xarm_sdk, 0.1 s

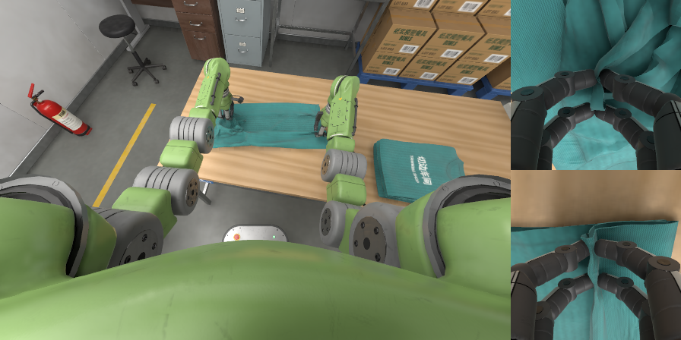R 596 -312 825, 0 0 -100, -100 0 0, 0, tips 18 -10 144, 18 6 143, -18 8 144, -18 -9 144. L 691 140 833, 7 0 -100, -98 20 -6, 0, tips 18 9 144, 18 -6 143, -18 -8 144, -18 6 144. Base. Head 0 66. Camera 95 -1 1505, 40 0 -91, 0 -100 0
right.set_servo_cartesian([595.7, -311.8, 824.7, -179.8, 0.0, -90.1])
right.set_gripper_position(1)
right.move_thumb(18.2, -10.2, 144.1)
right.move_index(18.4, 5.9, 142.8)
right.move_middle(-18.4, 7.8, 143.7)
right.move_ring(-18.4, -8.6, 143.7)
left.set_servo_cartesian([691.5, 140.0, 832.6, -176.3, 0.9, -101.7])
left.set_gripper_position(0)
left.move_thumb(18.4, 8.9, 144.2)
left.move_index(18.4, -6.4, 142.8)
left.move_middle(-18.4, -8.2, 144.0)
left.move_ring(-18.4, 6.5, 143.6)
base.move(0.0, 0.0, 0.0)
head.move(0.0, 66.0)

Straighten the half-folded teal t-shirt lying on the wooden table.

right.set_servo_cartesian([595.6, -311.8, 824.8, -179.9, 0.0, -90.1])
right.set_gripper_position(0)
right.move_thumb(18.3, 11.7, 131.9)
right.move_index(18.4, -23.1, 124.6)
right.move_middle(-18.4, -23.1, 124.3)
right.move_ring(-18.4, 21.7, 124.7)
left.set_servo_cartesian([696.2, 137.3, 829.8, -176.2, 0.9, -103.9])
left.move_thumb(18.4, -12.9, 131.9)
left.move_index(18.4, 23.4, 123.8)
left.move_middle(-18.4, 22.9, 124.5)
left.move_ring(-18.4, -23.5, 123.6)
base.move(-0.1, 0.0, 0.0)
head.move(0.1, 65.9)
